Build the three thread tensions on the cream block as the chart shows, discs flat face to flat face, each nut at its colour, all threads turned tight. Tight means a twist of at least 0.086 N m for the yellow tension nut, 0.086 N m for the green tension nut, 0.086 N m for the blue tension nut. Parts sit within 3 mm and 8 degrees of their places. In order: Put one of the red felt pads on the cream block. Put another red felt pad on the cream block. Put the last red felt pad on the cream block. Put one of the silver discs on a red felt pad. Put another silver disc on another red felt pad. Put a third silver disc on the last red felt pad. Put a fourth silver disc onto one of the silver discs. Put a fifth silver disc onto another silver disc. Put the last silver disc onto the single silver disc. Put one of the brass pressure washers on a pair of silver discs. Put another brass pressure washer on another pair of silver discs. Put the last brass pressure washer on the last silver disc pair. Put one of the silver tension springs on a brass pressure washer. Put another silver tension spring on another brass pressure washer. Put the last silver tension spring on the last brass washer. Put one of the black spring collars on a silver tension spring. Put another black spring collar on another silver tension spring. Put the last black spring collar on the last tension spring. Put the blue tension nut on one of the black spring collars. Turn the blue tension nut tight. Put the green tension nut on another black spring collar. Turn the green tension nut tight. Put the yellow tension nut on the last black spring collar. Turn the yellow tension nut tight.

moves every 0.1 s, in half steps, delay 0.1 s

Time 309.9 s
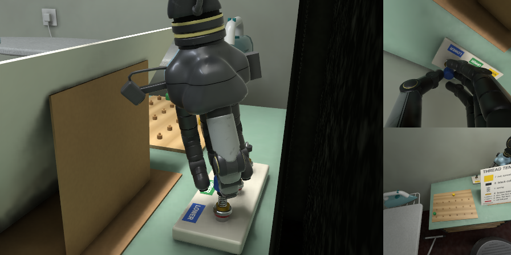C519 R510558358521598503489499599020t500481675i530506674m500525679r470507674e409412357

R498498505499540502500
R498498505500542500500
R498498505498540499500
R499498506498530499500
R500498504500520500500
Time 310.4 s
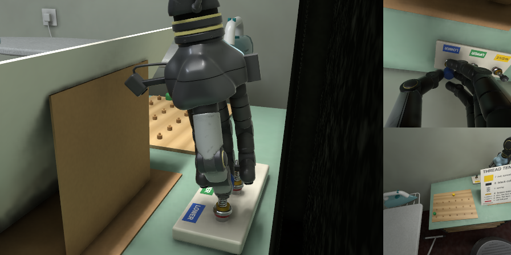C519 R510558358520598496521500598020t500481675i530506674m500525679r470507674e415407368

R498498504500516500500
R500498500500496500500
Rt500518492m500478493
hold
Ri500499500m500477492r500499500
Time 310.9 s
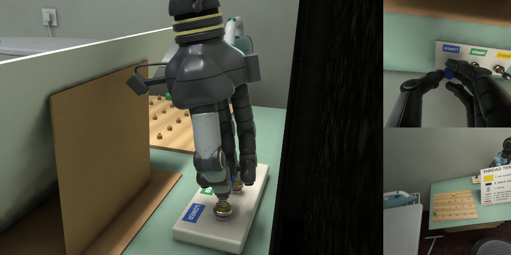C519 R510558358520598495526500597020t500482675i530506674m500526680r470507674e416407370

hold
R499498502500500500500t500510496m500487496
Rt500501500i500501500m500499500r500501500
R499496502t500499500m500501500
R499496502i500502500r500502500
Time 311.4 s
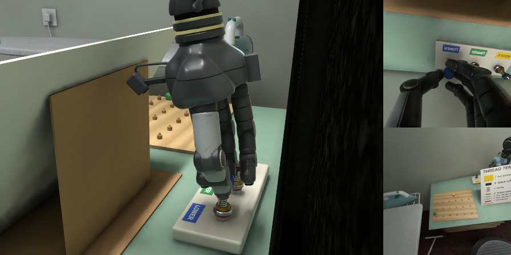C519 R510558358520598494526500597022t500481676i530506674m500527680r470507674e416406370

R499490502500498500500t500500499i500502500r500502500
R499478502501492503500t500500499i500502500m500501499r500502500
R500468504500480504500t500497499i500505500m500504499r500505500
R506466511502466505500t500492500i500514502m500506499r500513502
R509472519501454507500t500489500i500519503m500507499r500518503
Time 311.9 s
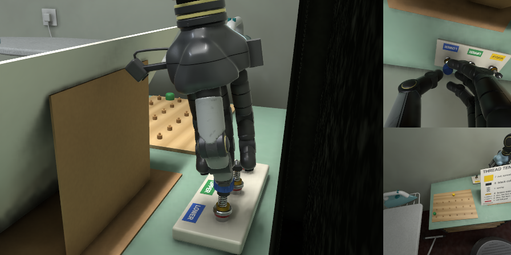C519 R510553359519598496516501599028t500478675i530510674m500529679r470511674e413405369

R511478529500446509500t500488500i500519503m500508499r500518503
R515486535500446509500t500491500i500514502m500505499r500514502
R514490533499452508500m500502500
R513496534499462506500m500499500
R514496541500474504500i500502500m500498500
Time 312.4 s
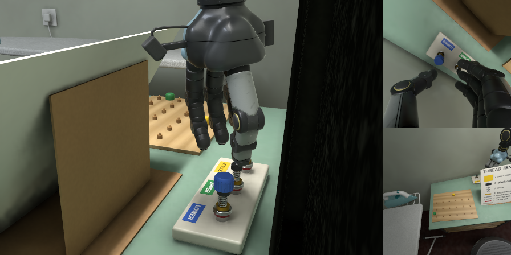C519 R513548367511599503471500596048t500465675i530532678m500537678r470533678e412409362

R519498555499484502500t500499500m500497500
R526500575m500498500
R534502596500498500500
R540502612
R542502617
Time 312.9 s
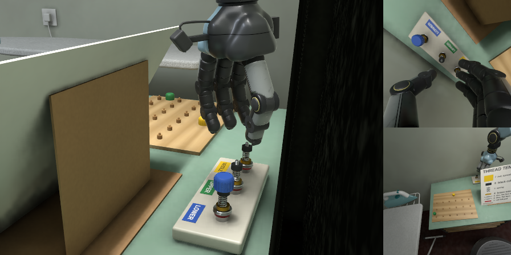C519 R520548386510599504461500592047t500464676i530534678m500534678r470533678e419411368

R537502613
R531502608e539508550
R519502609500502500500e534504552
R507504617500508500500
R495506625499514502500
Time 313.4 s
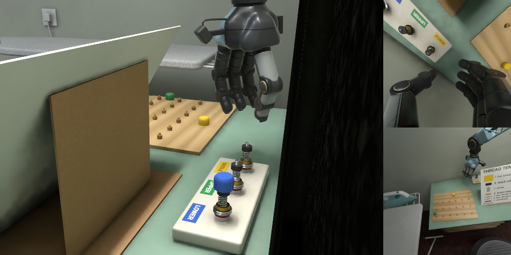C519 R527549416509600504462500593047t500464676i530534678m500534678r470533678e430412383

R481510625499520502500
R472510626499522502500
R465508627498522504500
R456510627500522504500
R453514624500522504500
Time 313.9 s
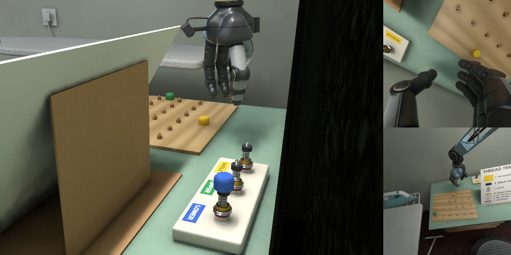C519 R520551450507600501480500598047t500464676i530534678m500534678r470533678e436408405

R450512622501522503500
R448512621501522503500
R443514621500522504500
R444514620500522504500
R443512621500522504500
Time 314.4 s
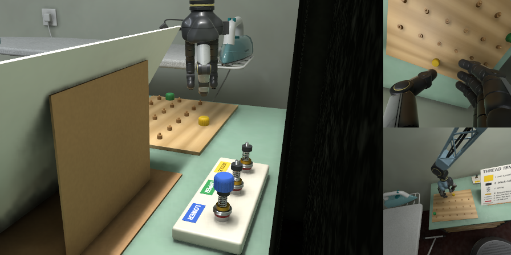C519 R506555482504600500501500600047t500464676i530534678m500534678r470533678e437405428

R442512619500522504500
R442512619501524503500
R447514614501520503500e498510574
R451516605501516503500
R459520587501510503500
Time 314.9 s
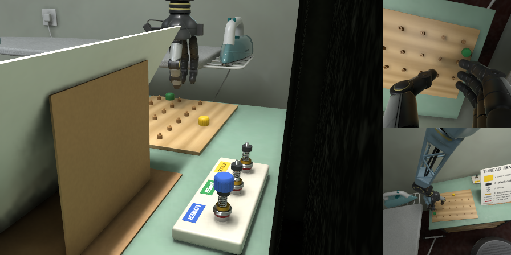C519 R491559513501600499521501598047t500464676i530534678m500534678r470533678e436406451

R467524569
R476526548502502501500
R487528525
R496522509
R500512504r500503500
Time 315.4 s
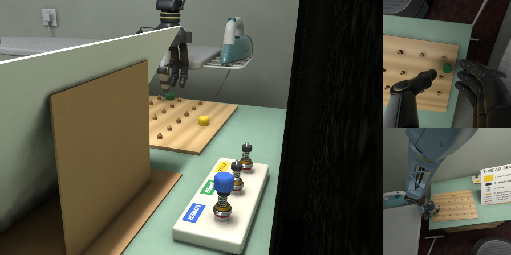C519 R484565526500600500525500597047t500464676i530534678m500534678r470532678e437411462

hold
Rr500504501
Rr500505501
R501504503t500502500i500497500m500497500r500498500
R501514503t500506500i500494500m500493500r500493500
R502524501t500509500i500491500m500490500r500490500
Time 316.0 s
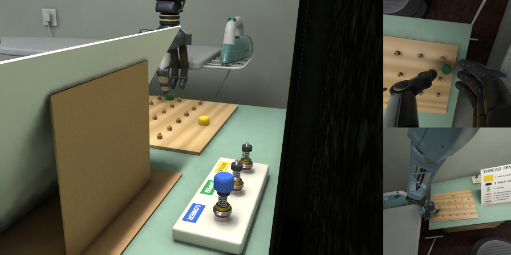C519 R484567526500600501526499597046t500464676i530533678m500533678r470532678e437412462

R501528498t500511500i500489500m500489500r500490500
R499522497t500511500i500490500m500495500r500494500
R500512500t500504500i500495500m500495500r500495500
R500506500t500499500i500501500m500499500r500499500
Rt500501499i500501500m500497499r500499499
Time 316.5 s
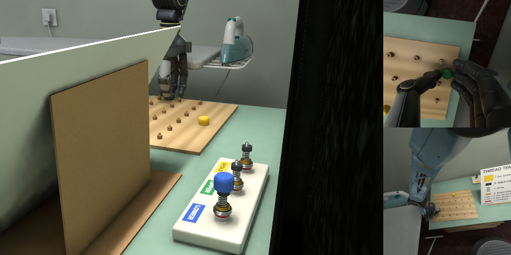C519 R484572526499600500525500597023t500476676i530520678m500523678r470520678e439415465

Rt500503499r500499499
Ri500498499m500497499
Rr500499500
hold
R500498500
R500494500
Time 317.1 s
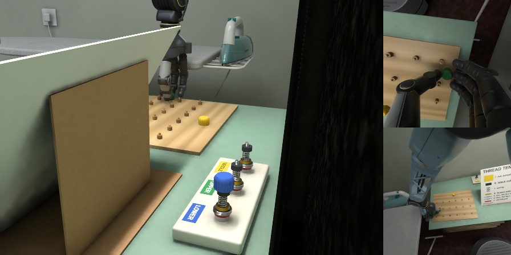C519 R484572526500600500525500597023t500476675i530520677m500523678r470518677e440416465

R500488500
R500478500
R500470500
R500468500
R498474499
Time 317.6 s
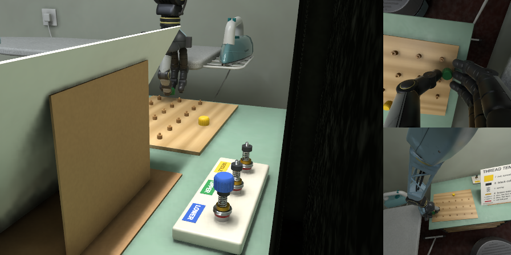C519 R484567526500600500525500597023t500476675i530520677m500523678r470518677e438413464

hold
R501496498
hold
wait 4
R499500497
hold
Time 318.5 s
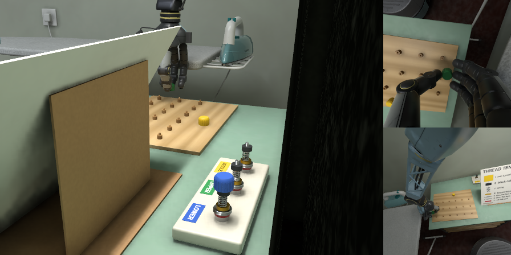C519 R484565526500600500525500597023t500476675i530520677m500523678r470518677e437411463

hold
hold
R505486494
R511472485
R525466463501498498500
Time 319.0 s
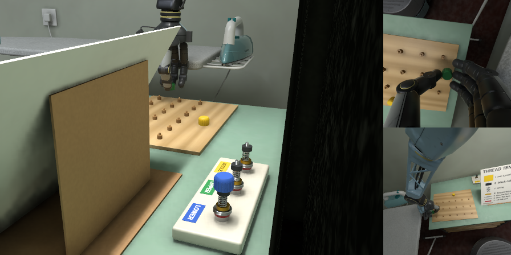C519 R485563525500600500525500597023t500476675i530520677m500523678r470518677e437411462

R539472443500494500500
R555480422500492500500
R566486407500490500500
R570490398500488500500
R572492394500486500500
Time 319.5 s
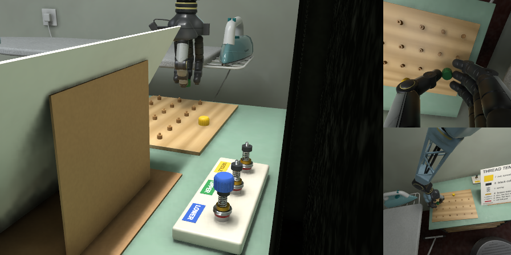C519 R498557507500600500518500598023t500476675i530520677m500523678r470518677e438408449

R571494396500484500500
R569494395500482500500
R563494393500482500500
R557492387498482499500e511518422
R549492386498482499500e507516422
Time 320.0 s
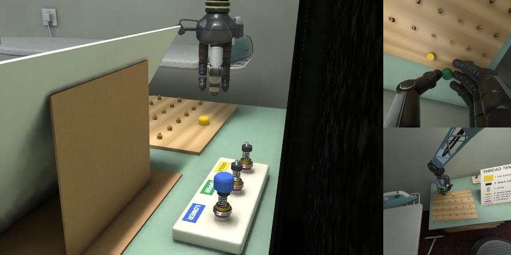C519 R516556479500600500502500600023t500476675i530520677m500523678r470518677e442412430

R542494383500482500500e501514424
R531494382500480500500
R523492379500480500500
R514492377500482500500
R507494376500482500500
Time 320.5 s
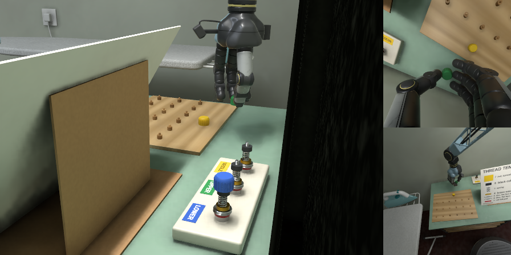C519 R526554448500600500484500599023t500476675i530520677m500523678r470518677e442415409

R496494376498484499500
R488494374498484499500
R481492375500486500500
R477492376499486502500
R475492379499488502500
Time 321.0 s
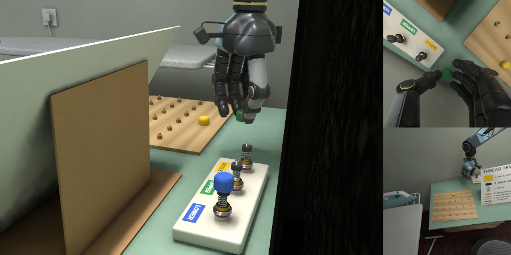C519 R524552414500600500470500595023t500476675i530520677m500523678r470518677e435414390

R476494382500490500500e460500432
R477496389e464502438
R481498401e470504449
R484502423
R488506440
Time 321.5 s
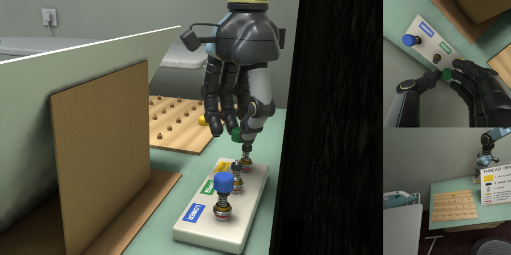C519 R519551386500600500464500593023t500476675i530520677m500523678r470518677e425414373

R492512459
R495514478
R497510492
R499504497
hold
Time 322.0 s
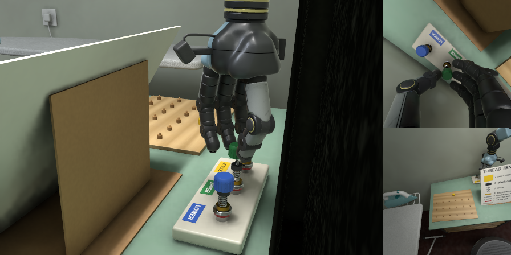C519 R517554378500600500464500593023t500476675i530520677m500523678r470518677e423416369

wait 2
R500500500
R502504501
hold
R500504500
R498504499
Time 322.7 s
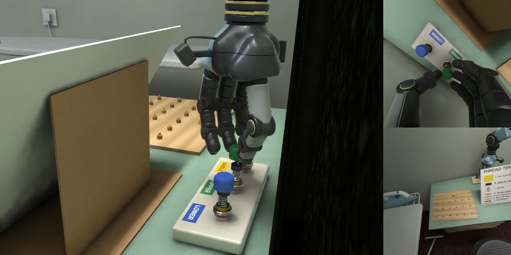C519 R517554378500600500465500594023t500476675i530520677m500523678r470518677e424416369

R500506500
R500506500
R500504500
R500504500
hold
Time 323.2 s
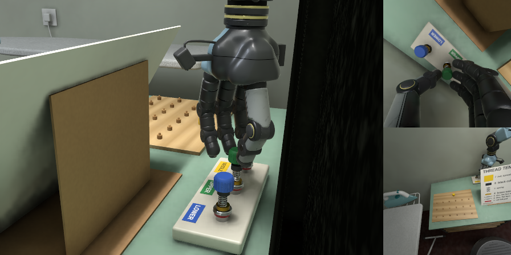C519 R517556378500600500465500594023t500476675i530520677m500523678r470518677e424417369

R500502500
R500500500m500496499
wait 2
R500500500500498500500t500501500m500498500
Rt500501500m500500501
R500500500500498500500t500499500i500501500m500501500r500501500
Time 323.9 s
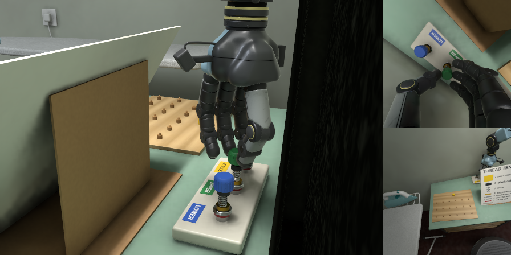C519 R517556378500600500464500593024t500475676i530520677m500523678r470518677e425417368

R500500500501494498500
R500500500503486493500t500498500i500502500m500501499r500502500
R498500499506478487500t500498500i500502500m500502500r500502500
R496500498509472484500t500496500i500504500m500504500r500504500
R497502497510468483500t500497500i500504500r500506500
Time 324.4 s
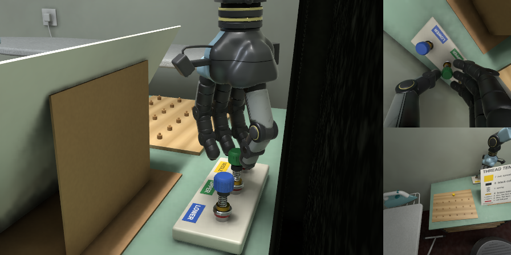C519 R517556378506600503453500588028t500473676i530522677m500525678r470520678e422417365

R497502497512468483500i500504501r500506501
R497502497510472487500i500503501
R499502497508484493500r500503500
R500500500
Ri500501500r500501500
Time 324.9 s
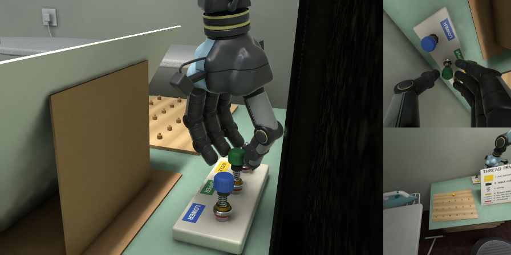C519 R517556378515598513435500576033t500471676i530527678m500528678r470527678e414420354

hold
Rt500502500i500498500m500498500r500499500
R499500502t500505500i500495500m500494500r500495500
R499500502500502500500
R499500502500504500500t500505500i500495500m500494500r500495500
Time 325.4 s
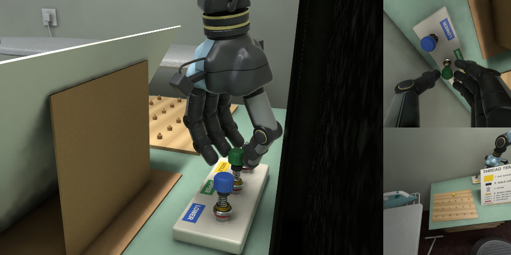C519 R517556378515598514435499576027t500473676i530524678m500524678r470525678e413420353

Rt500505500i500495500m500495500r500495500
R500500500500504500500t500502500i500499500m500499500r500499500
R500500500500506500500t500504498i500500499m500498498r500500499
R499500502500522500500t500505498i500500499m500497498r500500499
R499500502498542499500t500507497i500498499m500495498r500498499
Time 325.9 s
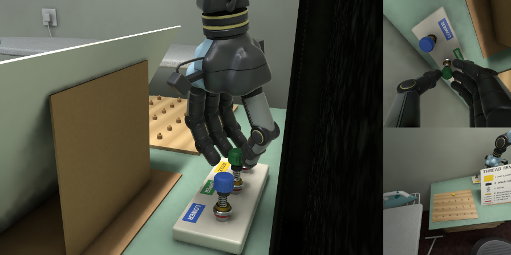C519 R517556378516598513439499579023t500476676i530520678m500523678r470521678e414420354

R498498504498562499500t500506498
R498498505500574500500m500494499
R499498506500580500500
R499498506498582499500
R501498507498582499500
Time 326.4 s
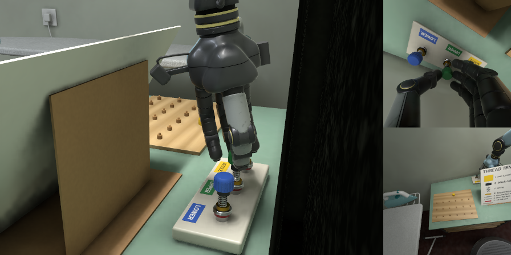C519 R517557378520598501496499600022t500476675i530519677m500522678r470519677e419409370

R501498507498584499500
R502500505500584500500
R502498505500586500500
R502498505497586501500
R504498506497576501500
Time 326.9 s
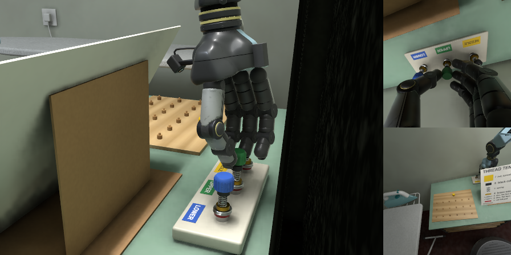C519 R517557378516598487567499574022t500476675i530519677m500522679r470519677e427403394

R504500506497560501500
R501500503500534500500
R501498503500512500500
hold
R501500503
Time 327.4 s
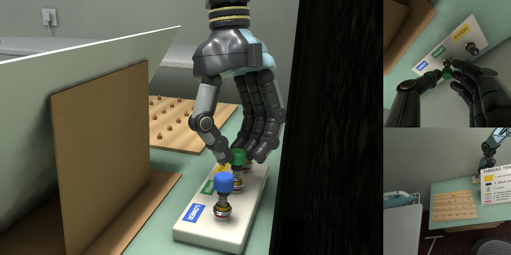C519 R517556378510598482589499545022t500476676i530519677m500522679r470519677e432404406

Rt500504499m500496499
R500500500499498502500t500501500m500499500
R501500498499492502500t500499500i500501500m500501500
R499500497500474500500r500501500
R499500497500454500500t500499500i500502500m500501500r500502500
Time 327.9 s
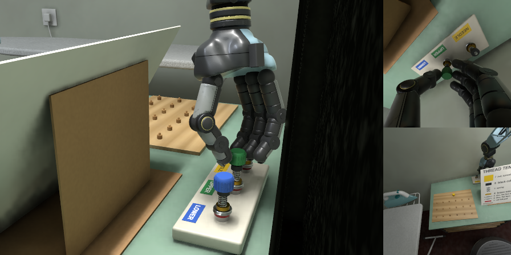C519 R517557378510598482587500549025t500475676i530519677m500523679r470519677e433404406

R497500497500434500500i500502500m500502500
R498500499500418500500t500497500i500504500m500504500r500504500
R497498497503412499500t500496500i500504500r500504500
R498498495502414501500
R500500496502416501500i500503501m500502500r500503501
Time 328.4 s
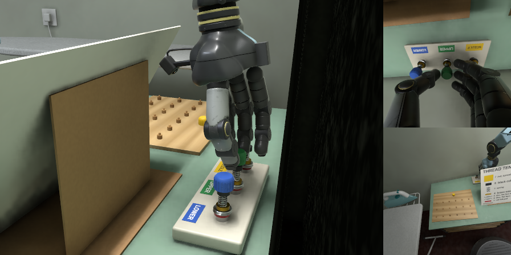C519 R517556378519598492537501593032t500472676i530523677m500527679r470524677e426403390

R501502498503418499500i500503501r500503501
R500500496503418499500m500500499
R500500496503418499500i500502500
R501500498502422501500r500501500
R501502498502430501500i500501500
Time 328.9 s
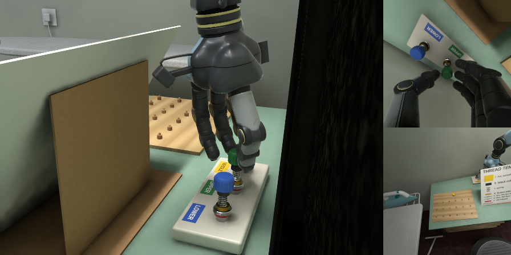C519 R517556378519598507463500593034t500470676i530527678m500527678r470527678e417412365

R501500498503444499500
R500500500501468498500
R500500500500490500500
hold
hold
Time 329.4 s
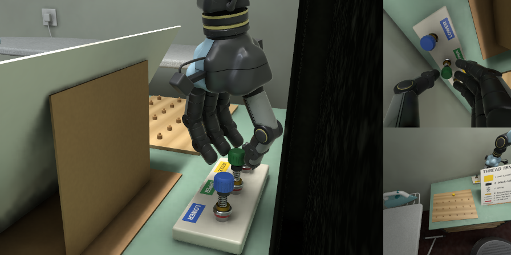C519 R517556378515598513434500575034t500470676i530527678m500527678r470527678e414420354

hold
R498500499t500501500
R498500499500502500500t500505500i500496500m500496500r500496500
R498500499500504500500m500495500
R500500500500504500500t500505500i500496500r500495500
R500500500500504500500t500505500i500496500m500495500r500495500
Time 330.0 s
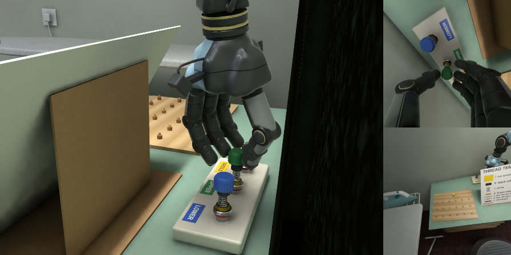C519 R517557378515598513436500577028t500473676i530524678m500525678r470524678e414420354

R500498500500506500500t500501500i500496500m500495500r500495500
R499498502500522500500t500502499i500501500m500499500r500501500e501486513
R499500502500542500500t500505498i500500499m500498499r500501500
R499500502500562500500t500507497i500499499r500500499
R500500504498574499500t500506498m500496498
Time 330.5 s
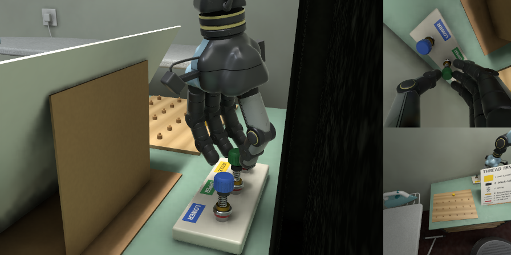C519 R517557378517598511450500586024t500476676i530522678m500523679r470521678e414417357

R500498504498580499500r500498499
R500498504498580499500m500495499r500499500
R502498505498582499500
R503498503498582499500
R503498503500584500500
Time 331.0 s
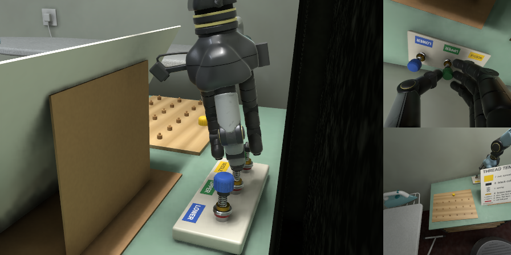C519 R516557378520598496519500598023t500477675i530520677m500523678r470519677e422405380

R503498503500586500500
R503498503497586501500
R505498502497576501500
R504498502497560501500
R503498499497534501500
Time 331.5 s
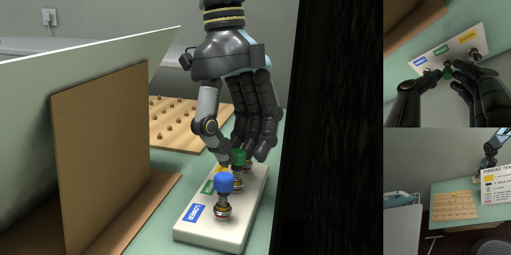C519 R517557378512598484581499558023t500477676i530520677m500523678r470519677e431403402

hold
Rm500495498
hold
Rt500504499m500497499
R500500500500498500500t500501500m500499500
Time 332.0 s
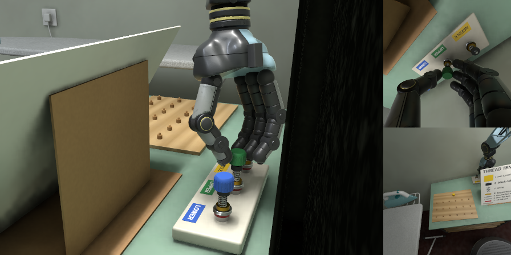C519 R517557378509598481589500545023t500477676i530520677m500523678r470519677e433404406

R500500500500492500500t500499500i500501500m500501500
R500500500500474500500r500501500
R499500497500454500500t500499500i500502500m500501500r500502500
R499500497502432501500i500502500m500502500
R496500498502418501500t500497499i500504500m500504500r500504500
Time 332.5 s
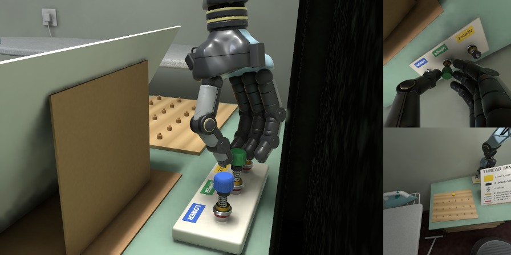C519 R517557378513598483580500560026t500475676i530521677m500524678r470520677e431403403

R497500497500412500500t500496499i500503500m500504500r500504500
R499500497500414500500r500504500
R499500497502416501500i500502501m500501500r500503501
R498500495502418501500t500499501i500502501r500503501
R498500495503418499500i500502501
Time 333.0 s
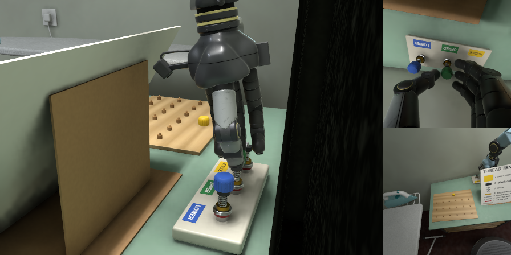C519 R517557378520598494523501597033t500471675i530525677m500528678r470525677e422405380

R501502498503418499500
R502500496502422501500i500501500m500499500
R501500498502428501500
R501500498502442501500i500501500
R501502498502470501500
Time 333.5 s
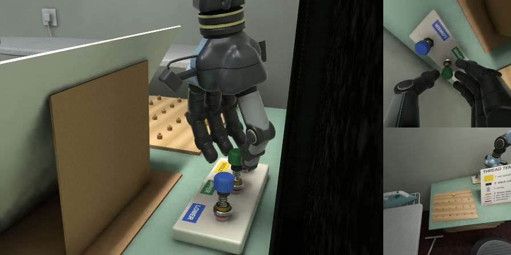C519 R517556378517598511445500584034t500470676i530527678m500528678r470527678e414417357

R500500500
R499500502501500498500
hold
R500500500500500500500
R500500500
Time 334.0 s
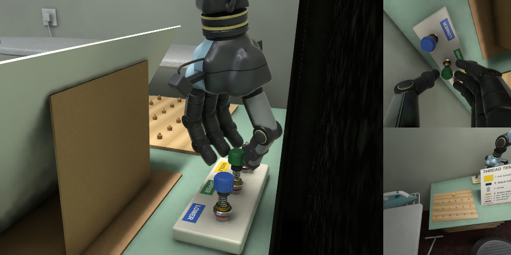C519 R517557378516598514435500576033t500470676i530527678m500527678r470527678e413420353

hold
Rt500503500i500498500m500497500r500498500
R499500502500502500500t500506500i500495500m500494500r500495500
R501500503
R501500503500502500500t500506500i500495500m500494500r500495500
R500500500500504500500t500501500i500495500r500495500
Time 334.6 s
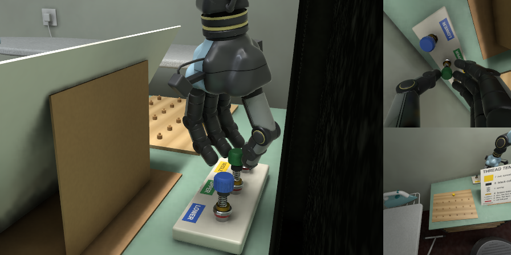C519 R517557378516598513435500576025t500474676i530524678m500523678r470523678e414420354

R500500500500504500500t500503499i500499500m500498499r500499500
R499500502500510500500t500506497i500500499m500497498r500500499
R499500502500526500500t500507497i500500499r500500499
R499498502500546500500t500507498i500499500m500495499r500498500
R498498504500564500500i500499500
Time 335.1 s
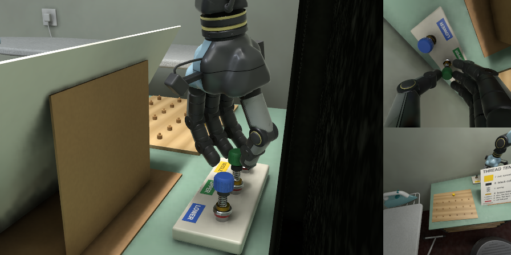C519 R517557378517598512443500582023t500476676i530520677m500523678r470520677e414418356

R498498504500576500500r500499500
R500498504498580499500m500494498
R500498504498582499500
R500498504498584499500
R500498504500584500500
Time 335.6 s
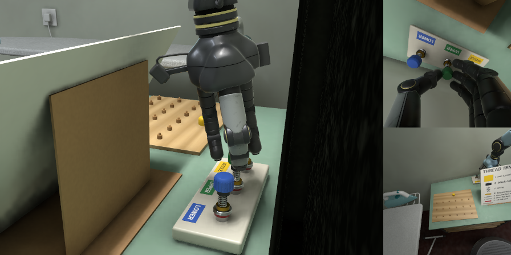C519 R517557378521598499507500600022t500477676i530520677m500522678r470519677e421407376

R503498503499584502500
R503498503497586501500
R503498503497584501500
R504498502498576499500
R504498502498556499500
